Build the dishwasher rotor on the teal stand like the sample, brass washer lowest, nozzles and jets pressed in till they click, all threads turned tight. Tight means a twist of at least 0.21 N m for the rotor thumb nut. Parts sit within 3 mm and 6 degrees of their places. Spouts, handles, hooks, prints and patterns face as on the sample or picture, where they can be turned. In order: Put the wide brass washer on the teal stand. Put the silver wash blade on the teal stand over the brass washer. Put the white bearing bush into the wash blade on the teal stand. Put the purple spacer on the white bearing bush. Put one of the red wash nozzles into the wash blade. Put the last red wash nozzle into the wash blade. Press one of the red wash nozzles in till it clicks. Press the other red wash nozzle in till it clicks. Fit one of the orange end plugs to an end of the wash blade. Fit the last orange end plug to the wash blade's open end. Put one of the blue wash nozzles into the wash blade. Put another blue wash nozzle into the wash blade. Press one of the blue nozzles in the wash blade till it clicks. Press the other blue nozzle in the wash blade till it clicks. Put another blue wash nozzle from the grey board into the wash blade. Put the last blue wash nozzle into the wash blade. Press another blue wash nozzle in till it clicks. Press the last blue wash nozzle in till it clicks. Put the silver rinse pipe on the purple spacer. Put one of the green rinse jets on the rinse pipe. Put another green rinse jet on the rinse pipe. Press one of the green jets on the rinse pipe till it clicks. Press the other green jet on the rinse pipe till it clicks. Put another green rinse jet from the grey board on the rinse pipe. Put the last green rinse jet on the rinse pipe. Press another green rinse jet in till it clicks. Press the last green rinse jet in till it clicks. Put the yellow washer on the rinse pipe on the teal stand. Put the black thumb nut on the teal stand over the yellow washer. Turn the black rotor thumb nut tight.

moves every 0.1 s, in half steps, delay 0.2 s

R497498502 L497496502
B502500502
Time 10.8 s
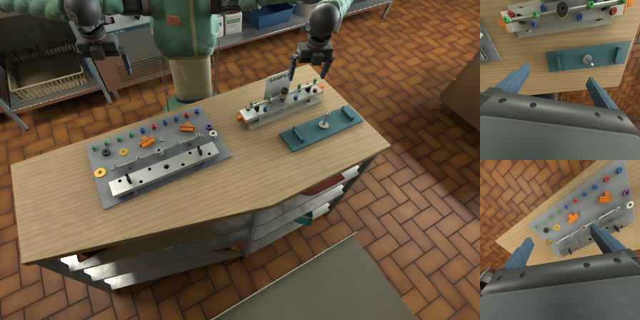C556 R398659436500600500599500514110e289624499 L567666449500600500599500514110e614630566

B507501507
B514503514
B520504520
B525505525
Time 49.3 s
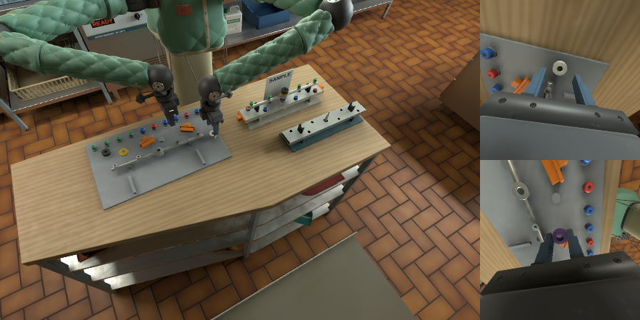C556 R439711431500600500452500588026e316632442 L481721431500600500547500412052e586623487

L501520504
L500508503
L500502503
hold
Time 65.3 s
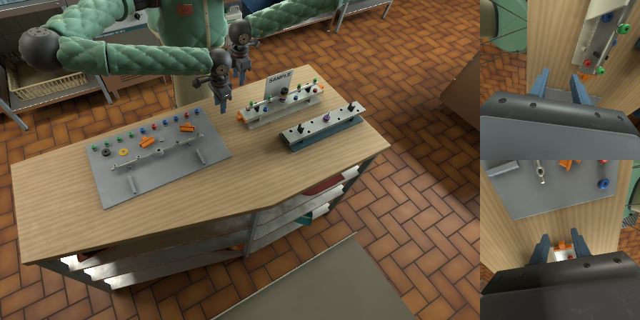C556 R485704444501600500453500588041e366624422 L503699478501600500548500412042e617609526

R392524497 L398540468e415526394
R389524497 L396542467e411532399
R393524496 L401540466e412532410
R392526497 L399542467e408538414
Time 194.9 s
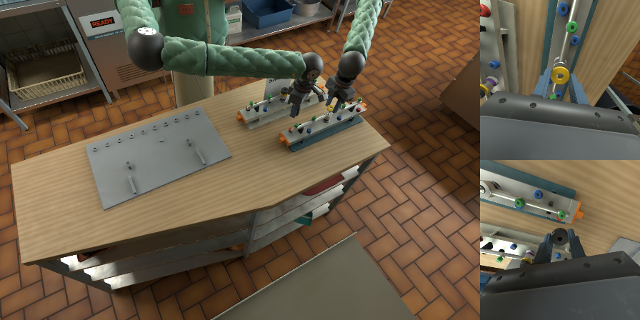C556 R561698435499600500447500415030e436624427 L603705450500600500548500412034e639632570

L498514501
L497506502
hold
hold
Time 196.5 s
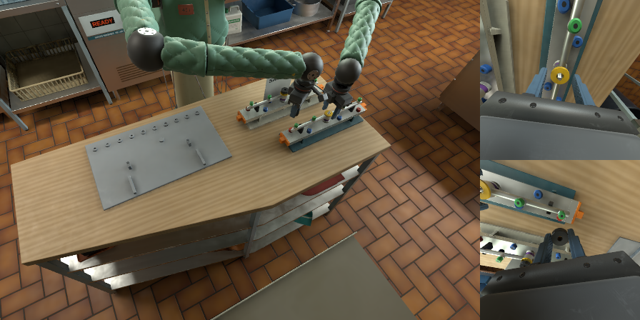C556 R562698435500600500447500415030e436624427 L603712450500600500548500412049e639634569

R586506534e597524541 L573466529
R593508536e605524549 L590480536
R593508536e603530553 L595486535
R589506534e601534557 L592490534
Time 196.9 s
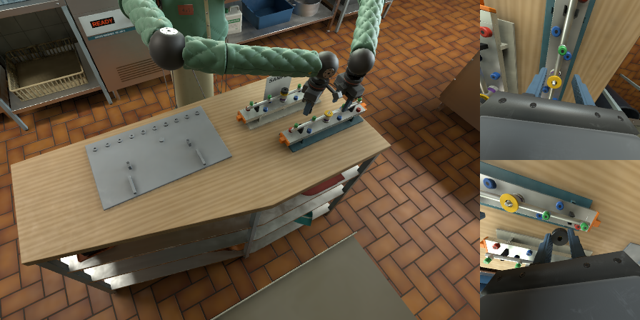C556 R578699441499600500447500415030e450627433 L614703454500600500548500412049e640632576

R585504532e598530563 L592490534
R569502527e584530558 L592492534
R550502521e568524549 L589494534
R523500511e542520531 L570496528
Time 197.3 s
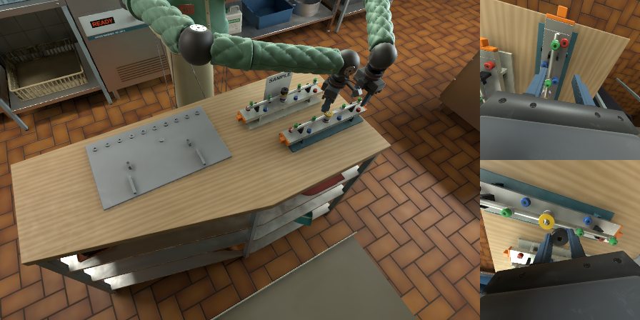C556 R597701447499600500447500415030e469630443 L635702461500600500548500412049e641634586

L553494521
L523494511
hold
hold
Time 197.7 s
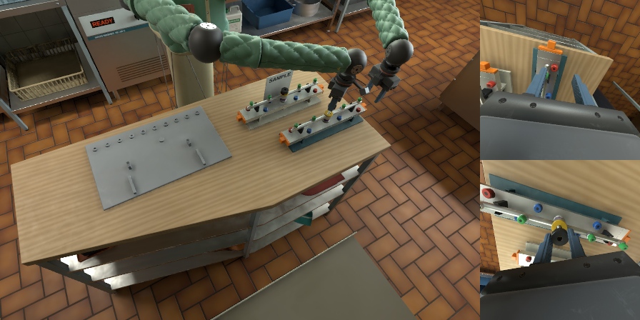C556 R602702449499600500447500415030e475631448 L650702466500600500548500412049e641635592

L498498501
hold
R498496501
R498504501
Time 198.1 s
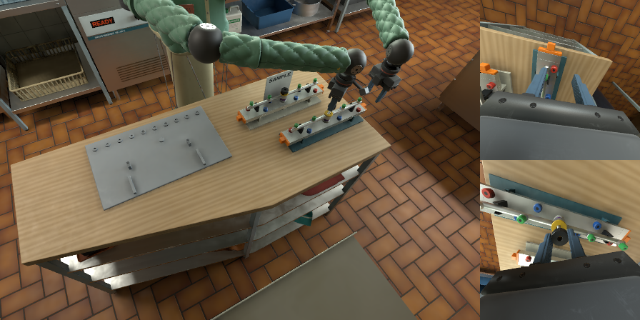C556 R602702449499600500447500415030e475631448 L650702466500600500548500412049e641636593

R498516504499498498500
R498524504
R500518503
R498514501
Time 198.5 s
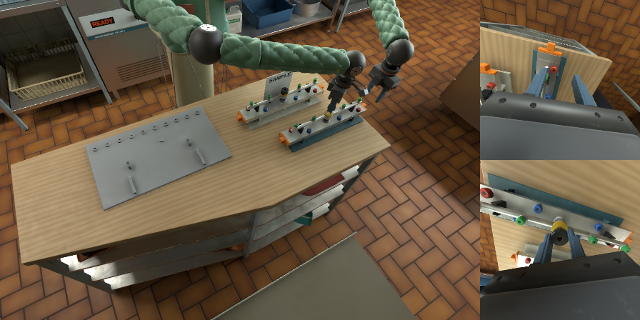C556 R603705450500600500448500415030e476633448 L650702466500600500548500412049e641636593

R497510502
R496506501
hold
R498502501
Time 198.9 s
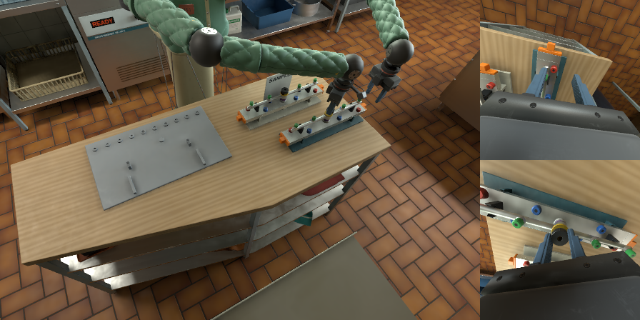C556 R603708450500600500448500415030e476635448 L650702466500600500548500412049e641636593

hold
hold
R498498501502546499500e518506514
R498498501502590499500
R498498501499606498500
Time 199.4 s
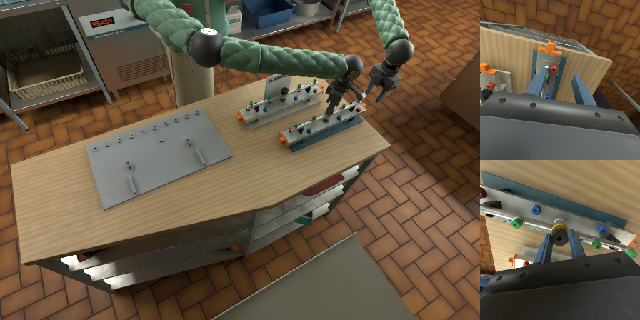C556 R603709450500600500448500415030e476636448 L650702466500600500548500412049e641636593

R498498501499606498500e518506514
R500498500502608499500e517498517
R500498500500608500500
R500498500499608498500e519504516
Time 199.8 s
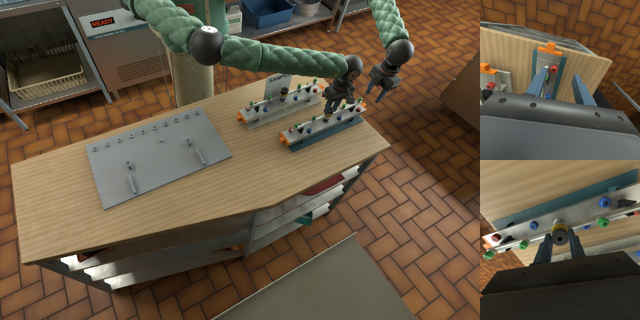C556 R603709450500600500405500470030e476633448 L650702466500600500548500412049e641635593

R500498500499606498500
R500498500499608498500e520498517
R500498500499610498500
R500498500499610498500e520498517
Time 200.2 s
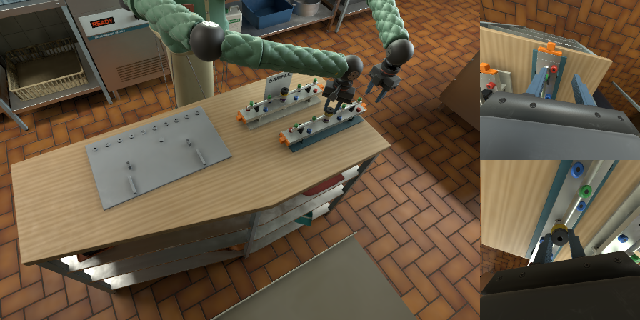C556 R603709450500600500411500545030e477631449 L650702466500600500548500412049e641636593

R500498500499608498500
R500498500499610498500e520500517
R500498500499610498500
R500498500499608498500e521498519
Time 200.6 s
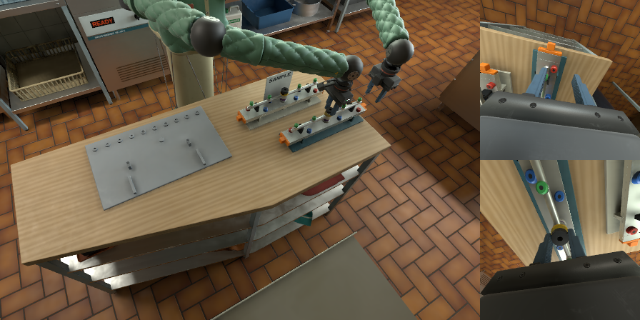C556 R603709450500600500470500595030e477627450 L650702466500600500548500412049e641635593

R500498500499610498500
R500498500499610498500e523496521
R500498500499608498500
R500498500499606498500e524494522
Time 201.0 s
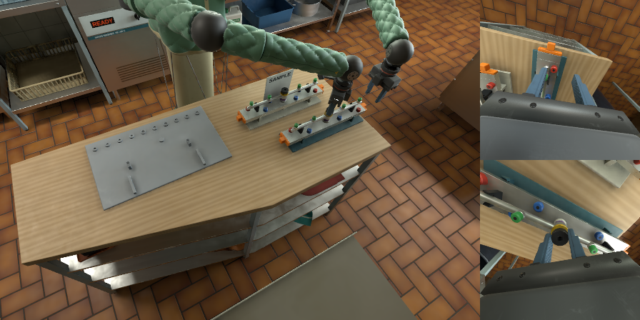C556 R603709450500600500547500588030e478623452 L650702466500600500548500412049e641636593

R500498500500608500500
R500498500500608500500e525498524
R500498500499608498500
R500498500499610498500e525496524
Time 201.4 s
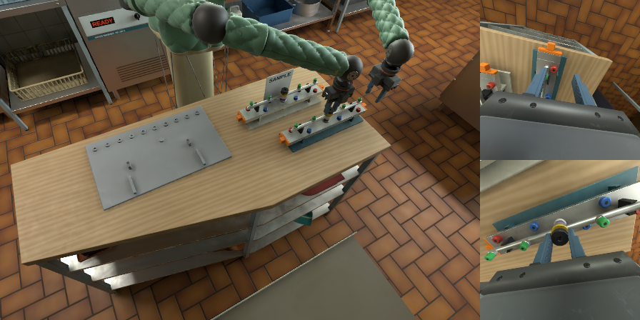C556 R603709450500600500596500528030e480618454 L650702466500600500548500412049e641636593

R500498500500608500500
R500498500500610500500e528496529
R500498500500604500500
R500498500500588500500e519518513
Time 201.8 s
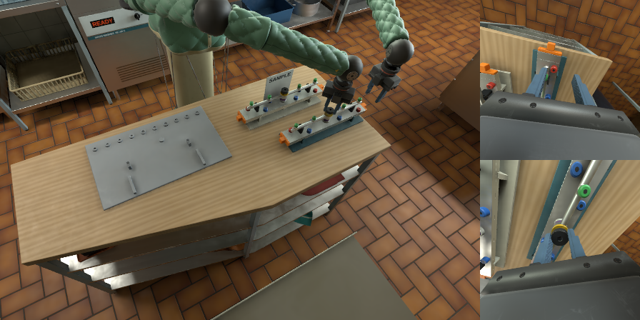C556 R603709450500600500587500451030e481613457 L650702466500600500548500412049e641636592

R500498500500564500500e509542496
R499498498499534498500
R499498498499514498500
L497494502
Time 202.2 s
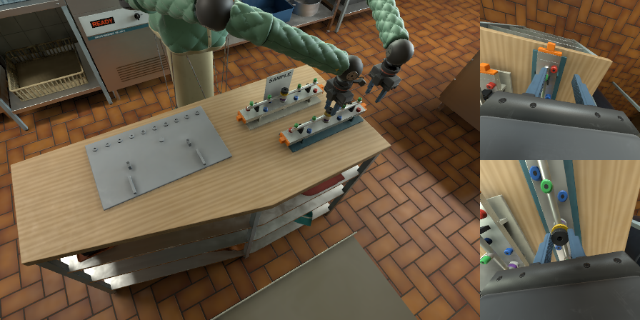C556 R603709450500600500543500410030e482611458 L650702466500600500548500412049e641636592

hold
R500498500500500500514
hold
hold
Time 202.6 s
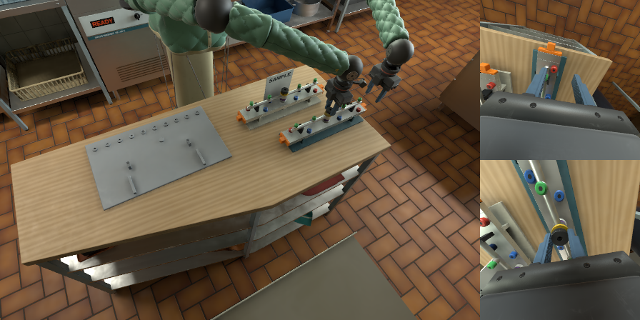C556 R603709450500600500537500407030e482612458 L650702466500600500548500412049e641636593

R496496501499500498500
R494494502499494498500
R495494504499458498500
R497496502500418500500e504570482
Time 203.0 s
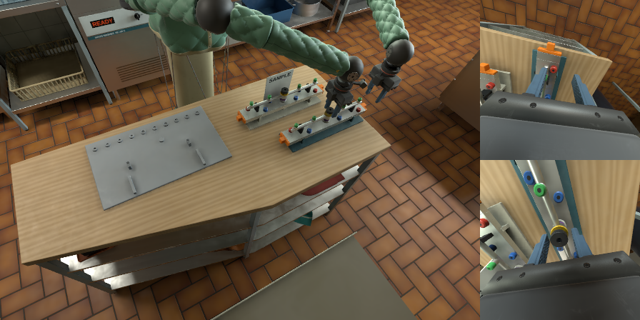C556 R603709450500600500537500407044e482612458 L650702466500600500548500412049e641636593

R497498500500398500500
R496500498500394500500
R497496502500396500500e510548497
R497496502500396500500
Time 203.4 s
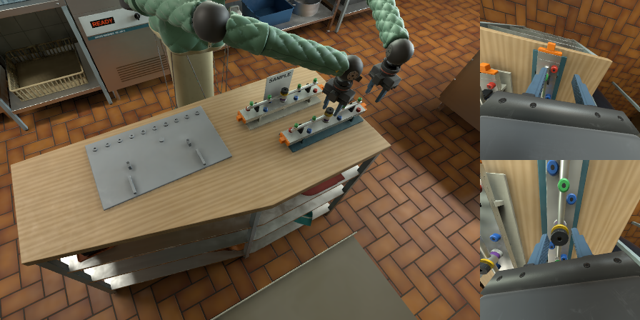C556 R603709450500600500577500437044e479619454 L650702466500600500548500412049e641636593

R498496504500394500500e516540505
R497498502500394500500
R498496501499396498500e514536505
R497498500499396498500
